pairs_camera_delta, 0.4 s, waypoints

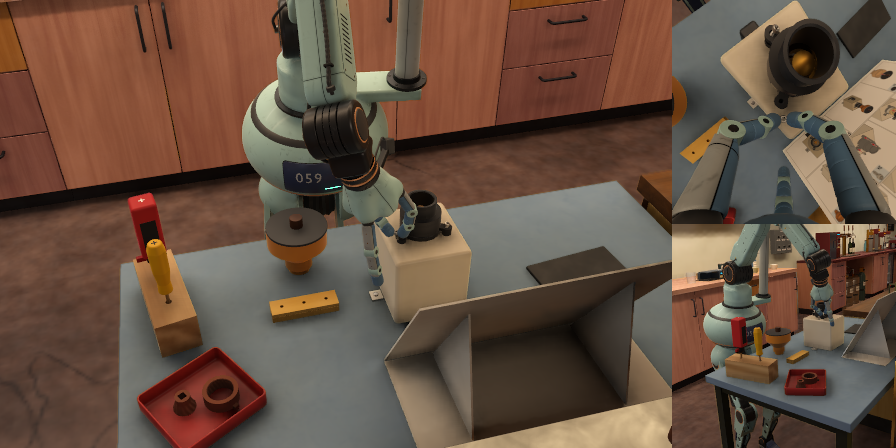R 94 16 1141, 37 57 73, 58 47 -67, 58, tips 0 -13 147, 12 5 148, -74 43 146. Base. Camera 886, -3 -79 -61

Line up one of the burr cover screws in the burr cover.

position x=+1 y=-5 z=+8 rotation rx=+9.5 ry=+8.0 rz=+11.5 grip=-2 thumb thumb_x=+0 thumb_y=+1 thumb_z=+0 index index_x=-2 index_y=-2 index_z=-1 middle middle_x=+0 middle_y=+0 middle_z=+0 | base forward=+0 left=+0 turn_left=+0.0
